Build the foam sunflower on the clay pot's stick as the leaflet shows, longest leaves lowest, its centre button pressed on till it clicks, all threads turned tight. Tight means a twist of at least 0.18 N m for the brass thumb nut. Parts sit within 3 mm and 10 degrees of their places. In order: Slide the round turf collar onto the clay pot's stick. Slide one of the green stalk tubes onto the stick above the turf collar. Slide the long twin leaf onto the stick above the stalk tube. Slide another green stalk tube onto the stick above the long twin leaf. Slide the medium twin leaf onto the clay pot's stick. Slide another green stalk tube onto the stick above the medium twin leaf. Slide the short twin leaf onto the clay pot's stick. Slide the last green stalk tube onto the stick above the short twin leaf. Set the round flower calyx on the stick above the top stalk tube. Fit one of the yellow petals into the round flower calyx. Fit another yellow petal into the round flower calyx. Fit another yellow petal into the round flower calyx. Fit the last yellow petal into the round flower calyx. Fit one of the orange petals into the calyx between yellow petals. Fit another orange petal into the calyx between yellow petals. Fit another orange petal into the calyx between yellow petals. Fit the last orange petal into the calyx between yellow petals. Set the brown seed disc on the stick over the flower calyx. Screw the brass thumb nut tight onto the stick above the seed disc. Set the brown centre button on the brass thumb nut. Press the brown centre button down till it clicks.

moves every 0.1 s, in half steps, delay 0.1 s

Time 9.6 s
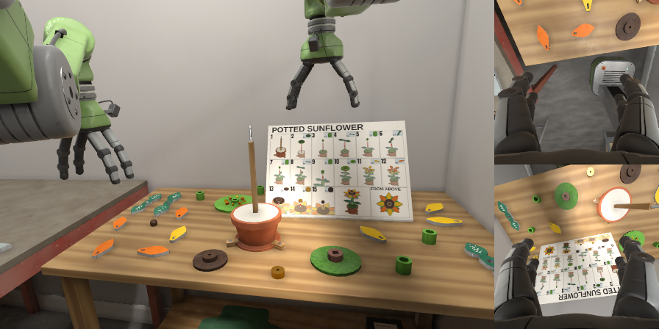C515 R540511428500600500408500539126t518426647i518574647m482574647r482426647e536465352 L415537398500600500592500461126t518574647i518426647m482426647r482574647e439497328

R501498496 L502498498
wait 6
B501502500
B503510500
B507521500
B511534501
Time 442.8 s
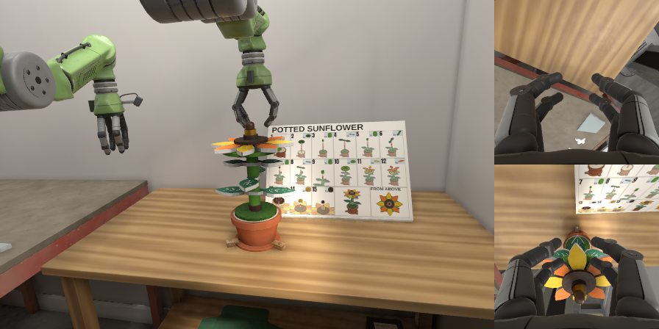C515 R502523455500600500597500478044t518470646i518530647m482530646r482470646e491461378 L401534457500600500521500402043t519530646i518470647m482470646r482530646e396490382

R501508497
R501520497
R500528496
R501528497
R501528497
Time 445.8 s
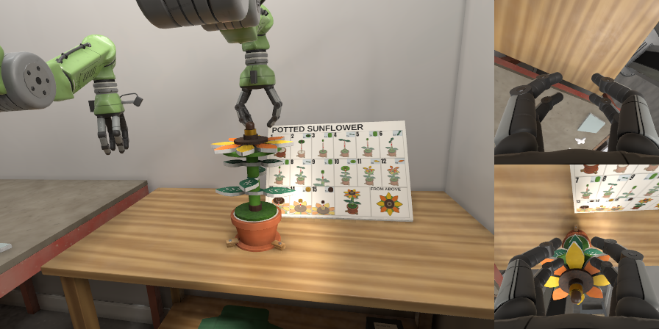C515 R505523452500600501597500475044t518470646i518530647m482530646r482470646e493465375 L401535457500600500521500402043t519530646i518470647m482470646r482530646e396490382

R545494434498524501500
R547498430498526501500
R551500428497528499500
R557502420497530499500
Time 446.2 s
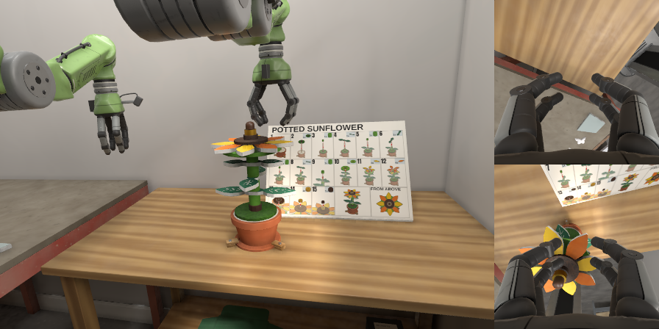C515 R514521440500600501591501459044t518470646i518530647m482530646r482470646e496470365 L401534457500600500521500402043t519530646i518470647m482470646r482530646e396490382

R563504410497534499500
R568506402498536501500
R572508397498538501500
R573512395498540501500
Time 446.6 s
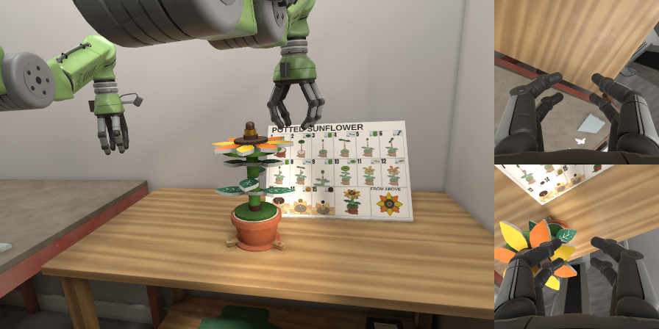C515 R526522423500600501579501439044t518470646i518530647m482530646r482470646e498475351 L401535457500600500521500402043t519530646i518470647m482470646r482530646e396490382

R572516397497540499500
R572520397497540499500
R572524397497540499500
R572526397497540499500
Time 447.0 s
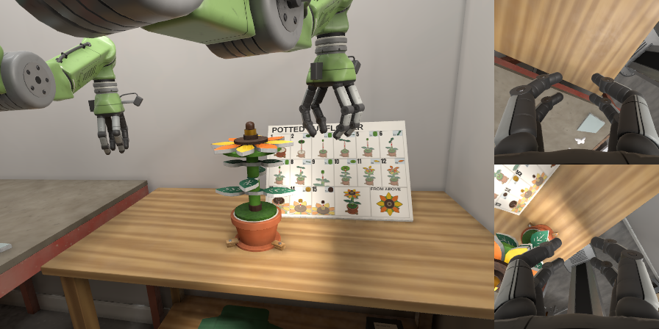C515 R541525402500600502559501419044t518470646i518530647m482530646r482470646e500479338 L401534457500600500521500402043t519530646i518470647m482470646r482530646e396490382

R568526399497538499500
R566524403497536499500
R563524410498534501500
R550520427498528501500
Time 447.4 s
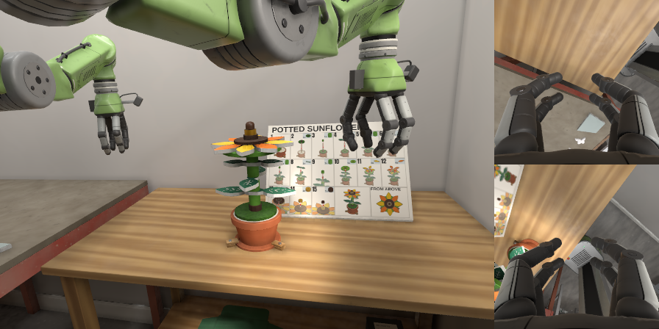C515 R555530382500600501536501407044t518470646i518530647m482530646r482470646e501483329 L401534457500600500521500402043t519530646i518470647m482470646r482530646e397490382

R533512450497520499500
R515506475
R504502491
hold
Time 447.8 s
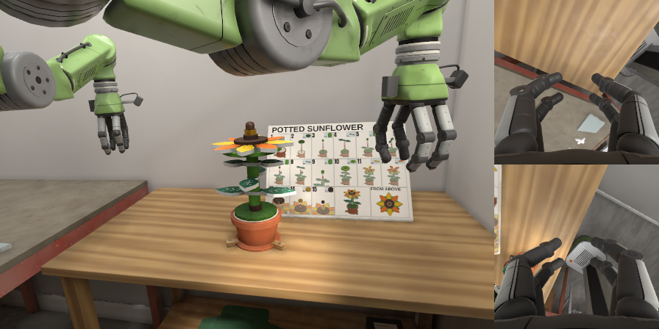C515 R563533371499600500521500402044t518470646i518530647m482530646r482470646e502484326 L401534457500600500521500402043t519530646i518470647m482470646r482530646e397490382

hold
hold
hold
hold
R497500499
